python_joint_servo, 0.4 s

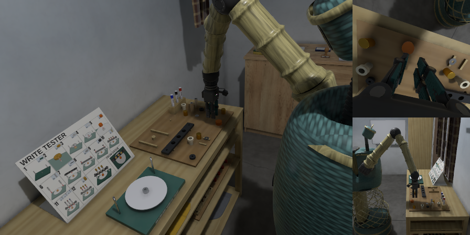R joints 141 -3 -29 116 39 -36 -56, 623 -432 85, 1 3 -100, -1 100 3, 25. Torso joints 540. Base. Camera 105 595 794, 51 -68 -53, -84 -52 -13
arm.servo_j([2.460, -0.057, -0.511, 2.029, 0.685, -0.630, -0.976])
arm.gripper.move(0.025)
torso.move(0.540)
base.move(0.000, 0.000, 0.000)

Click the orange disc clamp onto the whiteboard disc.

arm.servo_j([2.440, -0.050, -0.523, 2.013, 0.671, -0.620, -0.978])
